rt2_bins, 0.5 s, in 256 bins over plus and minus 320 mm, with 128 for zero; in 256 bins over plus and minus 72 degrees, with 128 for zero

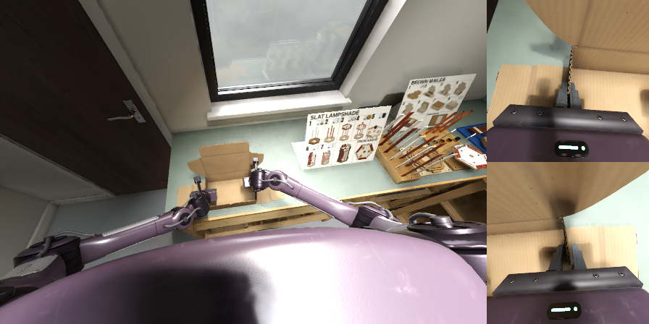R 457 -106 34, 38 0 -93, 1 -100 0, 16. L 450 127 28, 61 0 -79, 0 -100 0, 3. Base. Head -8 58. Camera 123 -10 788, 52 -7 -85, -14 -99 0

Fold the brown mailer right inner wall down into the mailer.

0 124 126 160 130 128 128 217 128 128 128 128 128 128 255 128 128 128 128 128
